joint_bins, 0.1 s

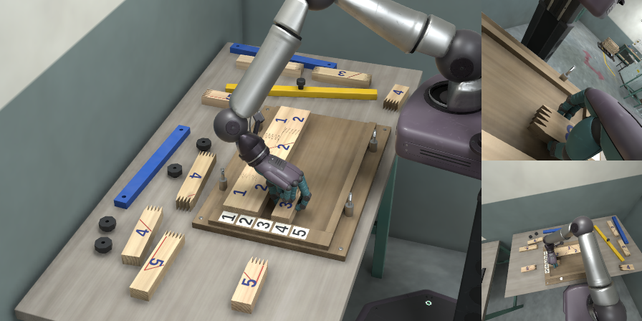R joints -14 68 33 83 -11 73 -143, 343 267 31, -9 -1 -100, -98 -17 9, 36, tips 15 20 124, 23 70 125, 6 70 125, -10 42 56, -22 42 51. Torso joints 787. Base. Camera -250 1510 1148, 41 -70 -59, -87 -49 -2

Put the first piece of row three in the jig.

128 128 128 128 128 128 128 55 127 116 133 129 134 130 128 134 130 128 128 128 128 128 128 128 128 128 128
